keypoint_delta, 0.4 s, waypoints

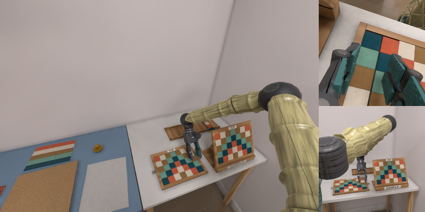R 225 741 533, 20 76 -61, -94 -2 -33, 45. Base. Camera 802, 0 56 83, 100 0 0

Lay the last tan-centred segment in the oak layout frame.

R488407527564499523441500480 B500500500
